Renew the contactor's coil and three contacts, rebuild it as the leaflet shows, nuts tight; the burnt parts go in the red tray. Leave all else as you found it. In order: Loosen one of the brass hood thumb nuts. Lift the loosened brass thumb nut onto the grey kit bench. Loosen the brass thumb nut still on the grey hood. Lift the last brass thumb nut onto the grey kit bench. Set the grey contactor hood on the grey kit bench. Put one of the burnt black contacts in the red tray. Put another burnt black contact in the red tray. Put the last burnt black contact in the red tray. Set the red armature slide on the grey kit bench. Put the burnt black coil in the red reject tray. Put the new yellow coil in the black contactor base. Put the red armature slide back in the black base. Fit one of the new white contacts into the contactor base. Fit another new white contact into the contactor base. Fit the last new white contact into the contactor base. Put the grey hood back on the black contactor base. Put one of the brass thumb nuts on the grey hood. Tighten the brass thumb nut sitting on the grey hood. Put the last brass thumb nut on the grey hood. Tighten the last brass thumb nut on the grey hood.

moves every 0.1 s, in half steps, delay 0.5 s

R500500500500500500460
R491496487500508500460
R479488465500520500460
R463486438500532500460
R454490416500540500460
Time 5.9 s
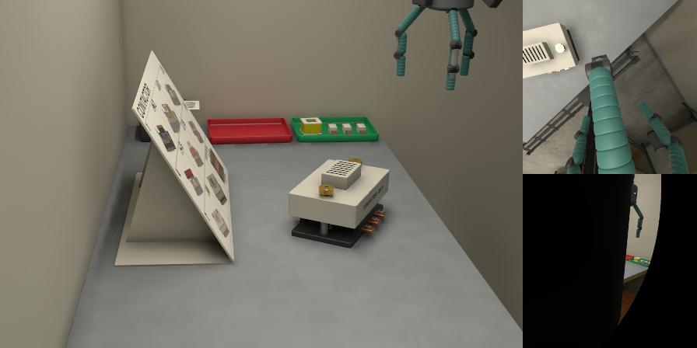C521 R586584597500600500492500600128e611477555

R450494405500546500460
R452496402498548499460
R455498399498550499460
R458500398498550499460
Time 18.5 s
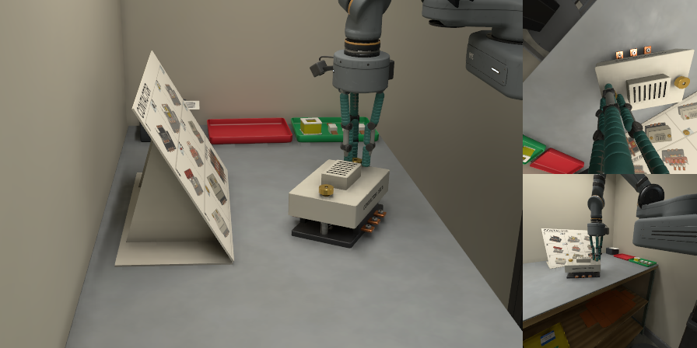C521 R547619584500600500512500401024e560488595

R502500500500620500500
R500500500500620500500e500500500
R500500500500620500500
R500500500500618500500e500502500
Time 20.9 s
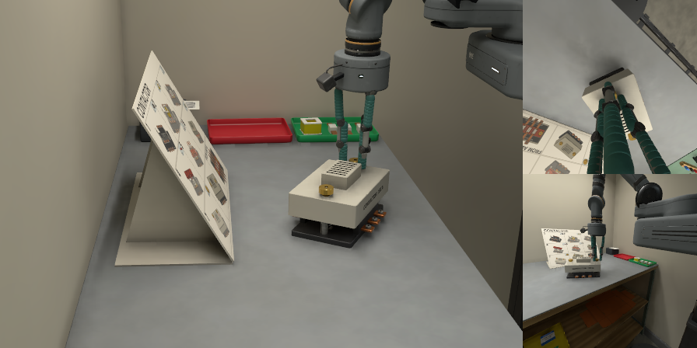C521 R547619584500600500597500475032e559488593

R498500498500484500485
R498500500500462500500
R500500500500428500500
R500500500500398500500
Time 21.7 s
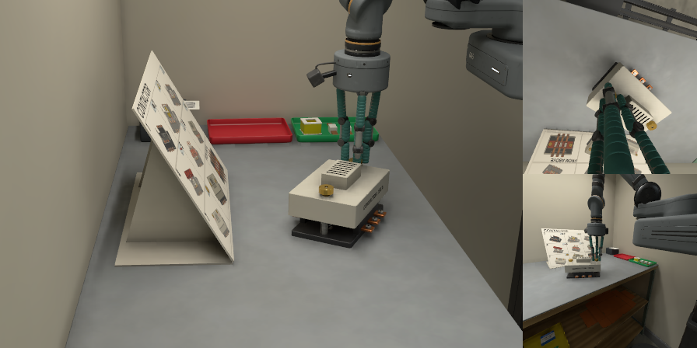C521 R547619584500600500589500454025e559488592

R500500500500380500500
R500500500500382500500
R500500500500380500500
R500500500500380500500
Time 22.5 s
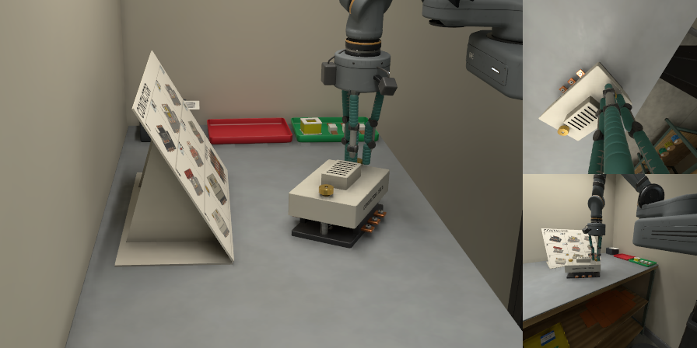C521 R547619584500600500529500596024e560488595

R500498498500380500500
R500498498500380500500
R500498498500380500500
R500498498500382500500
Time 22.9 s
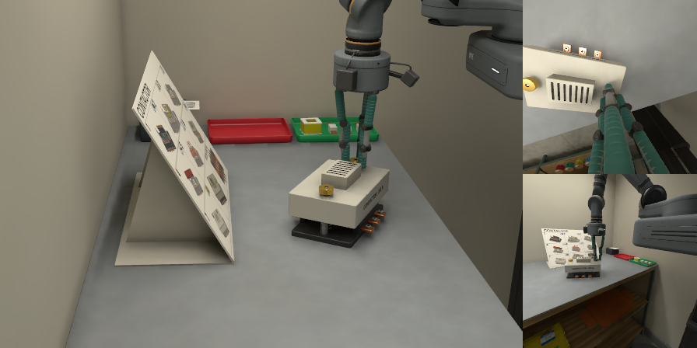C521 R547619584500600500443500582024e561489597

R500498498500382500500
R500498498500380500500
R500498498500380500500
R500498498500380500500
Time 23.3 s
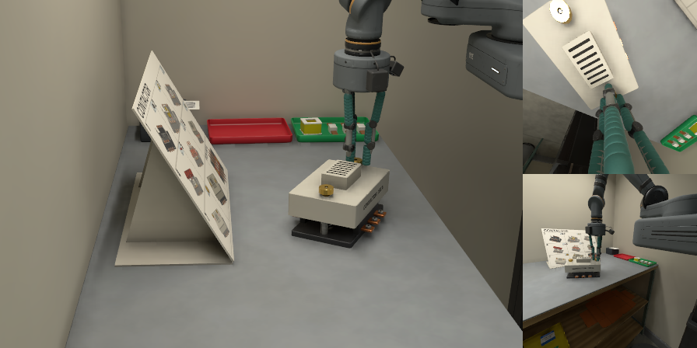C521 R547619584500600500400500506024e562489599

R500498498500380500500
R502498498500388500500
R502498498500430500500
R502498500500474500500
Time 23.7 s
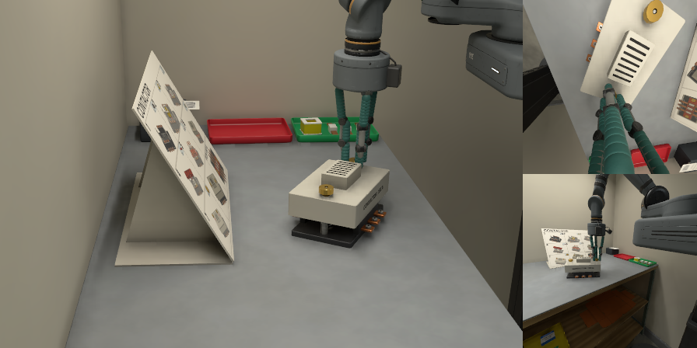C521 R547619584500600500433500426024e562490599

hold
hold
R502498500500516500510
R500498498500538500508
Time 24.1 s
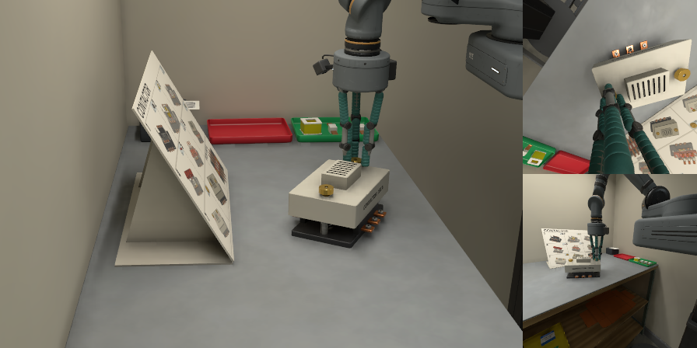C521 R547619584500600500509500400024e563490600

R502500500500572500500
R500500500500604500500
R500500500500618500500
R500500500500620500500
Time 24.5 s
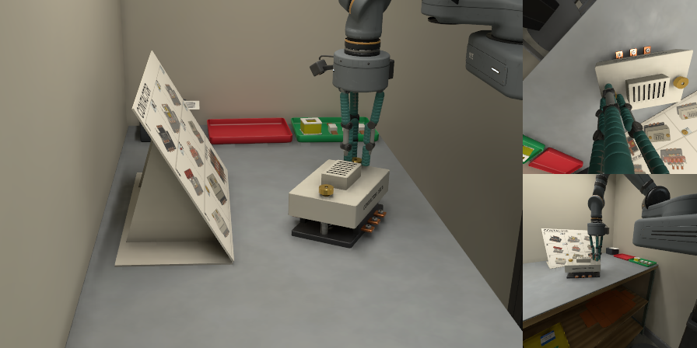C521 R547619584500600500512500401024e563490600

R500500502500620500500
R500500500500618500500
R500500500500618500500
R500500500500620500500
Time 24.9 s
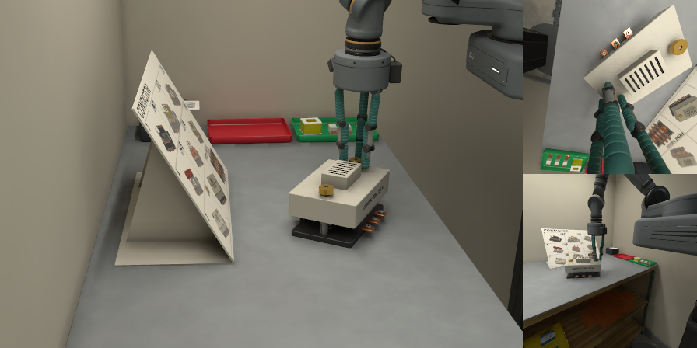C521 R547618583500600500454500411032e563490599

R500500500500620500500
R500500500500620500500
R500500500500620500500
R500500500500620500500
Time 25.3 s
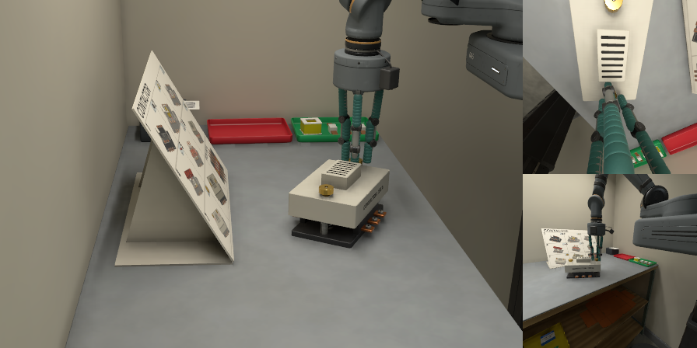C521 R547618584500600500402500480032e562489599

R500500500500620500500
R500500500500620500500
R500500500500620500500
R500500500500620500500
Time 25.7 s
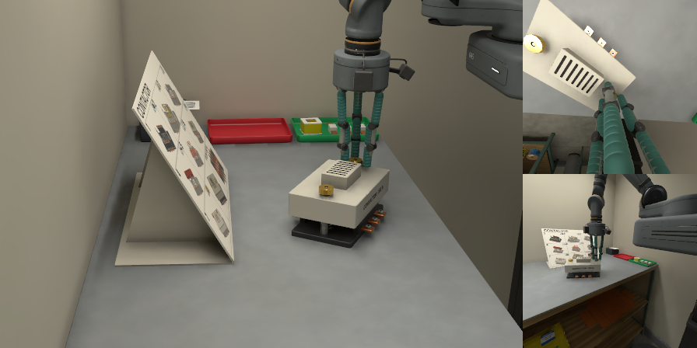C521 R547618583500600500423500564032e562489597

R500500500500618502500
R500500500500620502500e502500498
R500500500500620500500
R500500502500620500500
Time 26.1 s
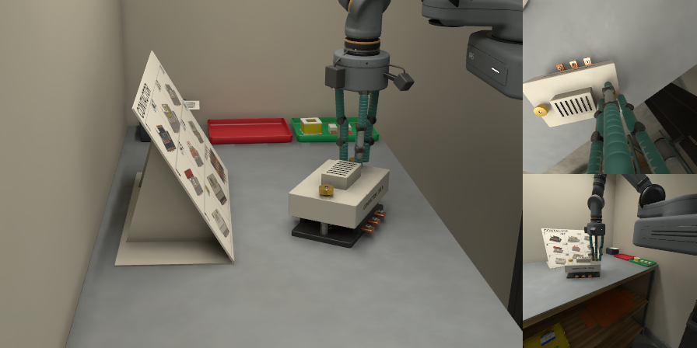C521 R547618584500600500503500600032e561488596

R500500500500620500500
R498500498500618500500
R500500500500618500500
R500500502500612500500
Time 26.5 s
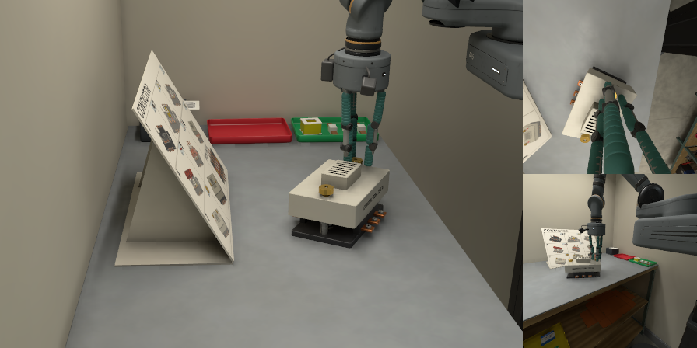C521 R547618583500600500580500560032e560488595

R500500500500570500500
hold
hold
hold
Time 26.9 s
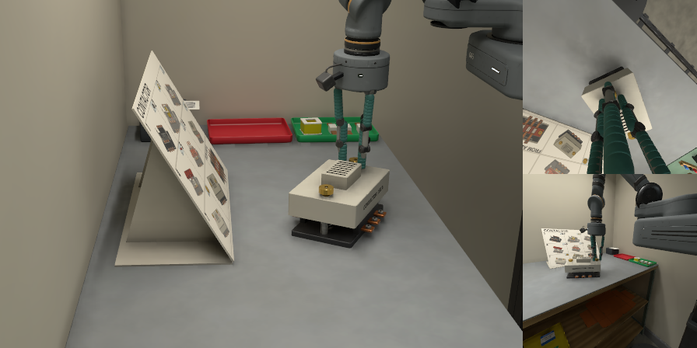C521 R547618584500600500597500475032e559488594

R500500500502484500485
R500500500502464500500
R500500500500428500500
R500500500500398500500
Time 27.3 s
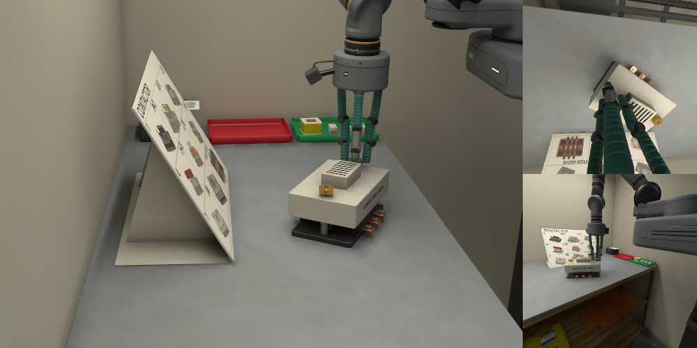C521 R547618584500600500578500438032e559487593

R500500500500384500500
R500500500500380500492
R500500500498380500500
R498500500498382500500
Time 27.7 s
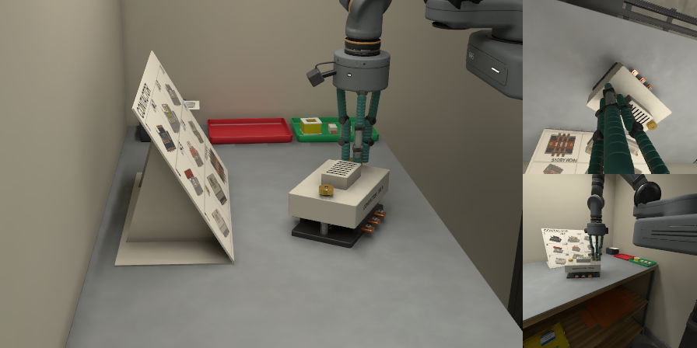C521 R547618584500600501589500454025e559487592

R498500500500380500500
R498500500500380500500
R498500500500380500500
R498500500500380500500
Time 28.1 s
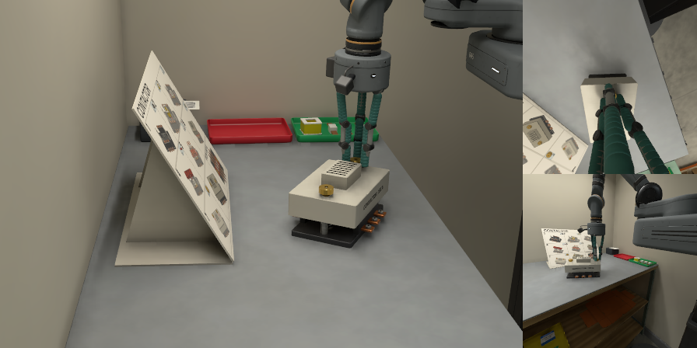C521 R547618584500600500593500538024e560487593

R498500498500378500500
R500500498500380500500
R500500498500380500500
R500500498500380500500e506508512
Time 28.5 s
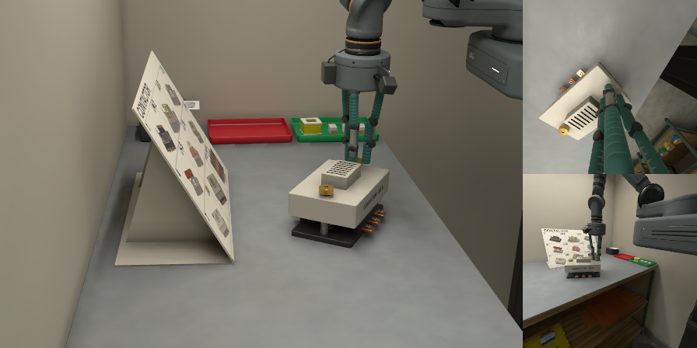C521 R547618584500600500529500596023e560488595

R500500498500378500500
R500500498498380500500
R500500498500382500500
R500500498500380500500
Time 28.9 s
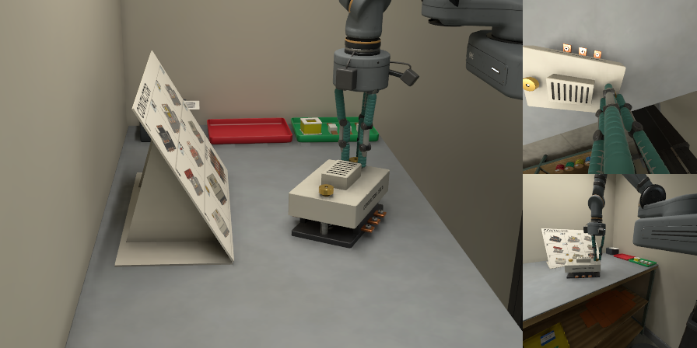C521 R547618584500600500443500582023e561488597

R502500498500380500500
R502502500500380500500
R502502500500380500500
R502502500500380500500
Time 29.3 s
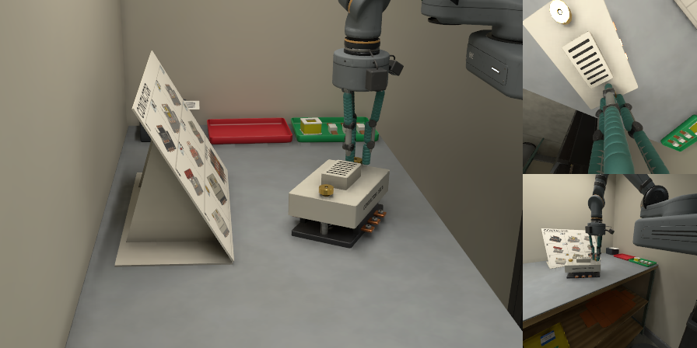C521 R547618584500600500400500507023e562489599

R502502500500378500500
R502502500500388500500
R502502500500430500500
R502502500500474500500
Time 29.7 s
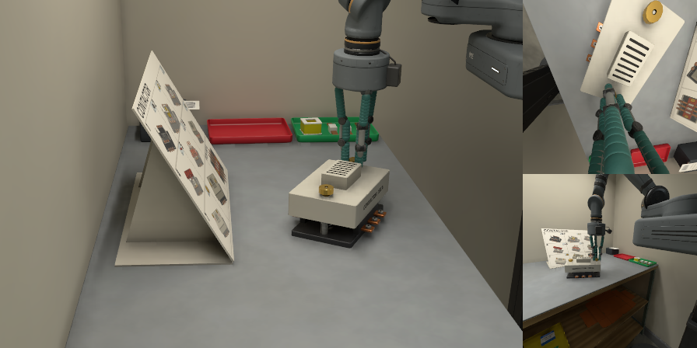C521 R547618584500600500432500427023e562490599

hold
hold
R500502500500516498510
R500502500500538498508
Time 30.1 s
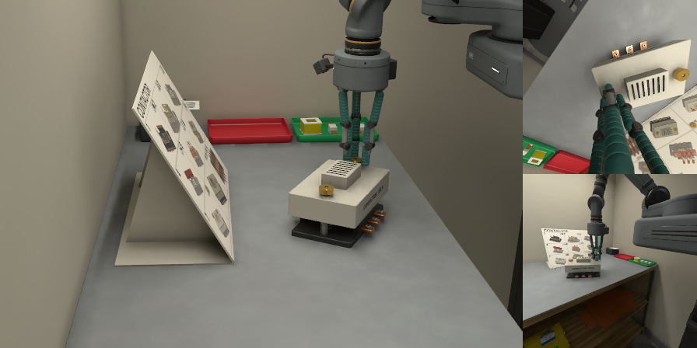C521 R547618584500600500508500400023e563490600

R500502500500574500500
R500500502500604500500
R500500500500618500500
R500500500500620500500
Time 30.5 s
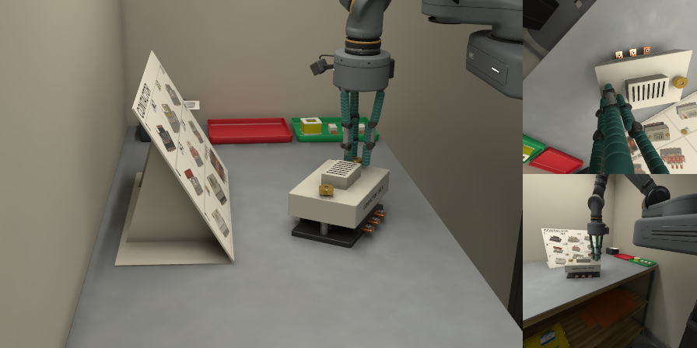C521 R547618584500600500513500401024e563490600

R500500500500618500500
R500500500500618500500
R500500500500620500500e500502500
R500500500500620500500
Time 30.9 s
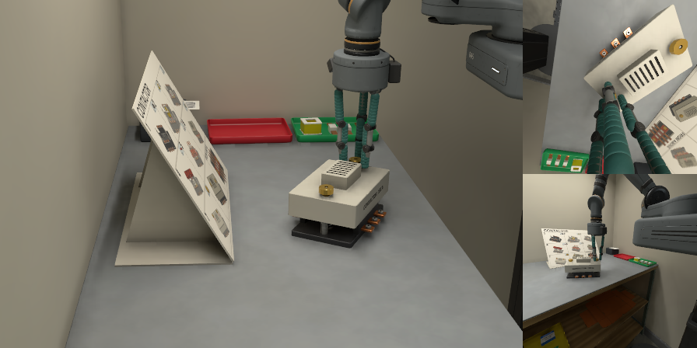C521 R547618584500600500453500411032e562490600

R500500502500620500500
R500500500500618500500
R500500498500618500500
R500500500500620500500
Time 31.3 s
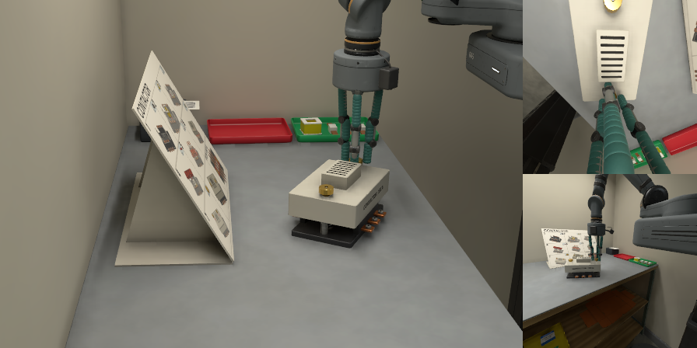C521 R547618584500600500402500480032e562489599

R500500502500620500500
R500500500500620500500
R500500500500618500500
R500500500500620500500
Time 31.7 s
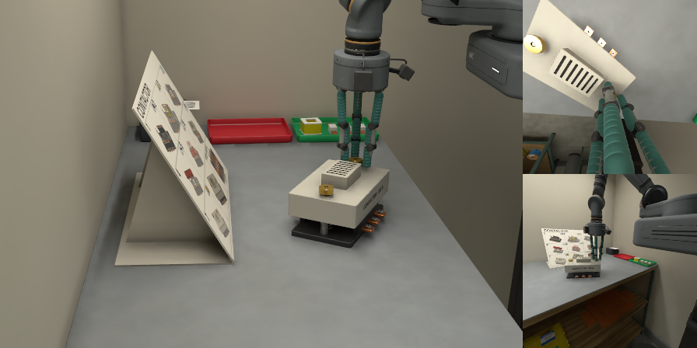C521 R547618583500600500423500564032e562489598

R500500500500620500500
R500500500500620500500
R500500500500618500500
R500500500500618500500
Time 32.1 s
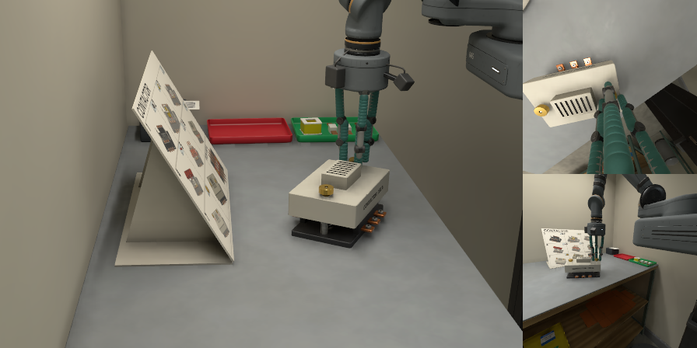C521 R547618584500600500503500600032e561488596

R500500500500618500500
R502500500502620500500e500500492
R500500500502620500500
R500500500500610500500
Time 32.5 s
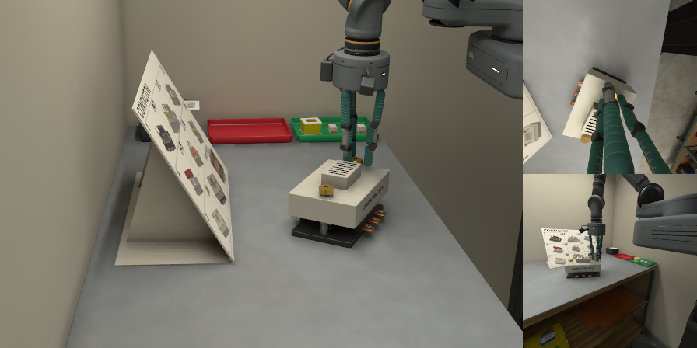C521 R547618584500600500580500560032e560488595

R500500500500570500500
hold
hold
hold
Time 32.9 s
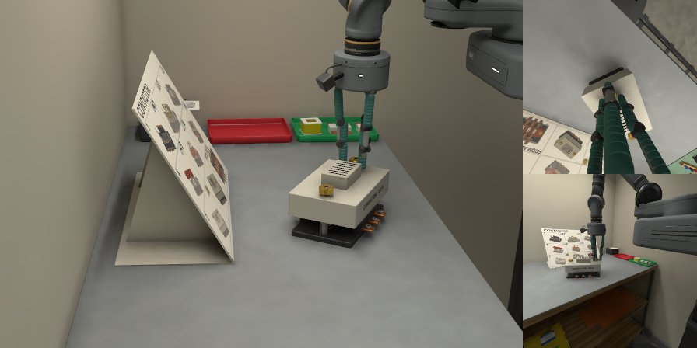C521 R547618583500600500597500475032e559487593

R500500500500484502485
R500500500500464502500
R500500500500428500500
R498500500500396500500
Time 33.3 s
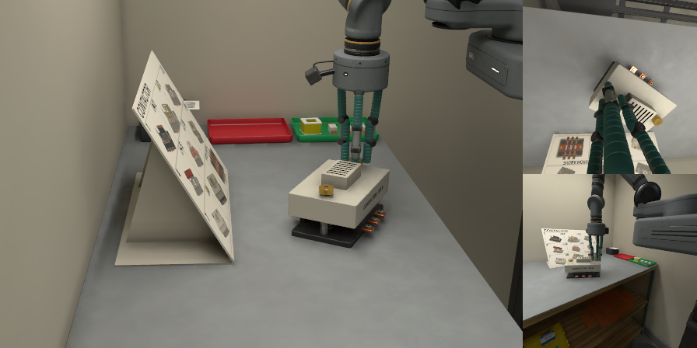C521 R547618584500600500578500437032e559487593

R498500500500384500500
R498500500500380500500
R498500500500380500492
R500500498500380500500
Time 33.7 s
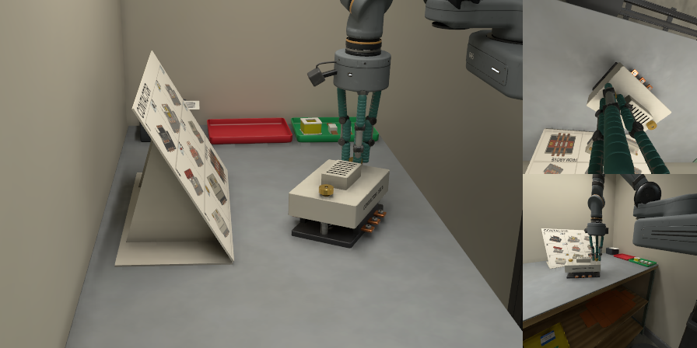C521 R547618584500600500589500454025e559487592

R500500498500380500500e508504514
R500500498500380500500
R500500500500380500500
R500500500500380500500
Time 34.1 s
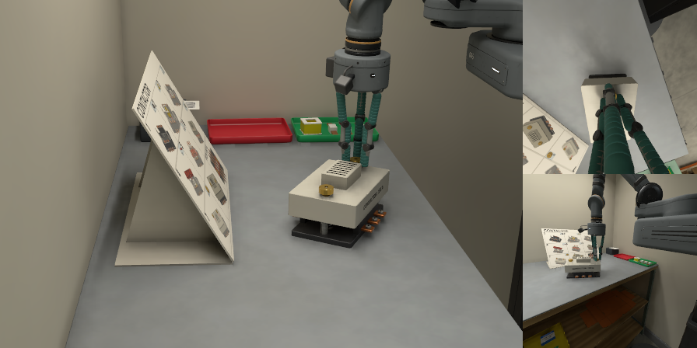C521 R547618584500600500593500538024e560488594

R500500500500380500500
R500500500500382500500
R500500500500380500500
R502500500500380500500
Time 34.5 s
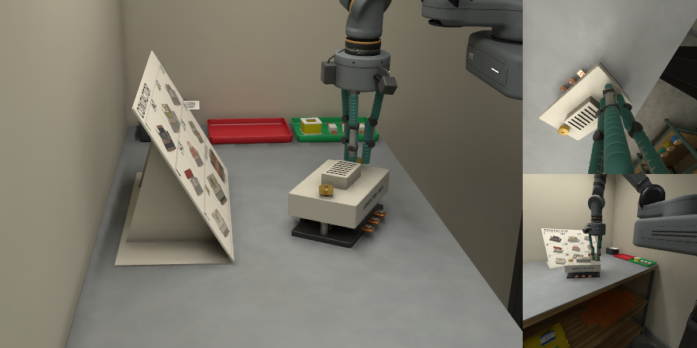C521 R547618584500600500528500596024e561488596

R502500500500380500500
R500500500500378500500
R500500500500380500500
R500498500500382500500
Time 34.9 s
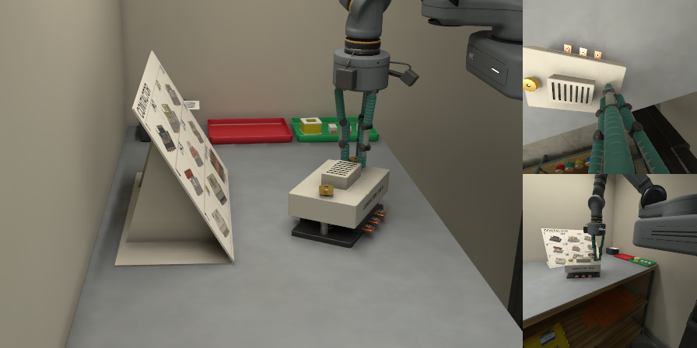C521 R547618584500600500443500582024e561489597

R500498500500382500500
R500498502500380500500
R500498502500380500500
R500498502500380500500
